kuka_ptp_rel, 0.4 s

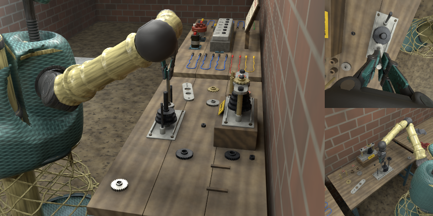R joints 150 56 48 129 -59 -82 13, 522 -243 228, 0 0 -100, -72 70 0, 9. Torso joints 500. Base. Camera -232 -1480 784, 45 77 -44, 86 -51 -3

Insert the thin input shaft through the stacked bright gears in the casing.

PTP_REL {A1 -0.43, A2 0.01, A3 -0.56, A4 0.46, A5 -0.75, A6 0.82, A7 0.23}
GRIP(0.0)
